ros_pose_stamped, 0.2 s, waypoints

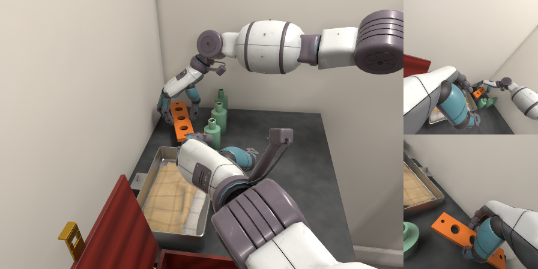R 953 -367 53, 0 0 -100, 88 47 0, 48, tips 21 23 153, 30 90 155, 6 91 155. L 706 20 255, -9 -91 -41, -99 11 0, 61, tips 21 -17 153, 30 -99 155, 6 -99 155. Base. Camera 590 493 622, 27 -78 -57, -95 -30 -3
right_pose: {position: {x: 0.9531, y: -0.3671, z: 0.0528}, orientation: {x: 0.515, y: 0.857, z: 0.001, w: 0.001}}
right_gripper: {position: 0.0477}
right_thumb: {thumb_x: 0.0213, thumb_y: 0.0226, thumb_z: 0.1531}
right_index: {index_x: 0.0300, index_y: 0.0904, index_z: 0.1548}
right_middle: {middle_x: 0.0058, middle_y: 0.0909, middle_z: 0.1547}
left_pose: {position: {x: 0.7063, y: 0.0200, z: 0.2546}, orientation: {x: 0.562, y: -0.626, z: 0.363, w: 0.401}}
left_gripper: {position: 0.0612}
left_thumb: {thumb_x: 0.0210, thumb_y: -0.0174, thumb_z: 0.1533}
left_index: {index_x: 0.0301, index_y: -0.0988, index_z: 0.1547}
left_middle: {middle_x: 0.0057, middle_y: -0.0992, middle_z: 0.1546}
base: {forward: 0.0000, left: 0.0000, turn_left: 0.000}

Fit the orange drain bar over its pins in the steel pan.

right_pose: {position: {x: 0.9049, y: -0.3476, z: 0.1596}, orientation: {x: 0.471, y: 0.882, z: 0.001, w: 0.000}}
right_gripper: {position: 0.0333}
right_thumb: {thumb_x: 0.0236, thumb_y: 0.0505, thumb_z: 0.1469}
right_index: {index_x: 0.0292, index_y: 0.0719, index_z: 0.1507}
right_middle: {middle_x: 0.0060, middle_y: 0.0816, middle_z: 0.1523}
left_pose: {position: {x: 0.7054, y: 0.0200, z: 0.2541}, orientation: {x: 0.562, y: -0.626, z: 0.363, w: 0.401}}
left_gripper: {position: 0.0615}
left_thumb: {thumb_x: 0.0211, thumb_y: -0.0171, thumb_z: 0.1533}
left_index: {index_x: 0.0301, index_y: -0.0991, index_z: 0.1547}
base: {forward: 0.0000, left: 0.0002, turn_left: 0.000}
